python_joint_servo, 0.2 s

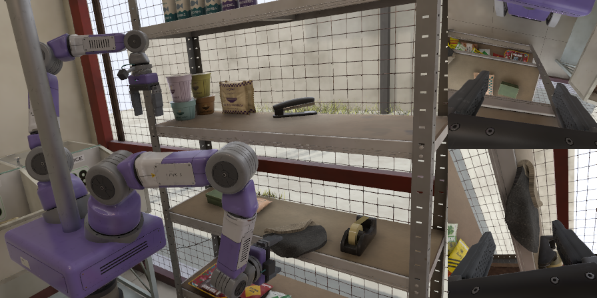R joints 71 58 -5 117 109 82 -105, 333 -439 756, 98 1 -21, 21 0 98, 84. L joints -45 11 2 96 -14 88 50, 297 -12 1178, 0 0 -100, 0 100 0, 94. Torso joints 186. Camera -467 -963 1345, 74 62 -26, 62 -78 -11
right.servo_j([1.244, 1.021, -0.094, 2.050, 1.901, 1.427, -1.832])
right.gripper.move(0.084)
left.servo_j([-0.791, 0.200, 0.039, 1.679, -0.241, 1.527, 0.873])
left.gripper.move(0.094)
torso.move(0.186)

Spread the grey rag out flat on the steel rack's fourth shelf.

right.servo_j([1.256, 1.066, -0.088, 2.011, 1.891, 1.455, -1.848])
